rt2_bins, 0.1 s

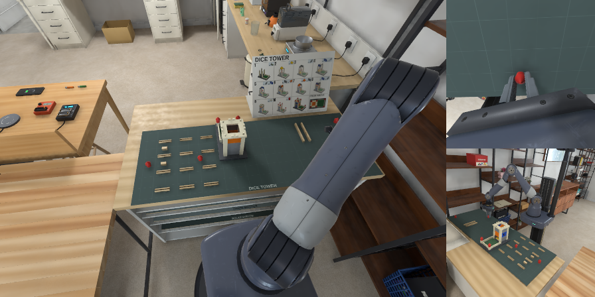R 343 -378 39, 1 1 -100, 16 -99 0, 20. Base. Camera 13 135 747, 58 -14 -80, -23 -97 0

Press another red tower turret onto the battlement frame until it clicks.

0 132 136 139 128 128 128 255 128 128 128
